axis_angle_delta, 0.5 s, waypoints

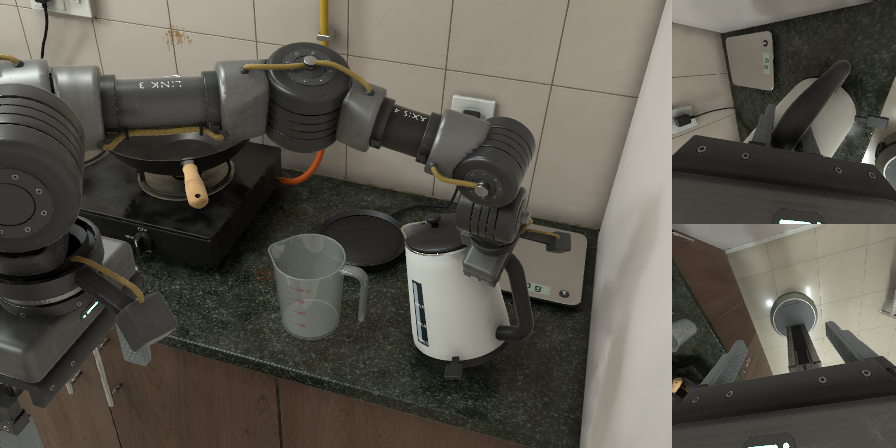R 387 31 471, 0 0 -100, 0 -100 0, 110. L 630 621 204, 8 54 -84, -22 -81 -54, 25. Camera 665 -226 893, -26 75 -60, 94 33 0

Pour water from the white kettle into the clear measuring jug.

right position: -0.1 -0.2 0.0; rotation: 0.82 -0.58 -0.03 0.2
left position: -0.1 -0.3 0.6; rotation: 0.25 0.97 -0.02 1.8; gripper: 0.0
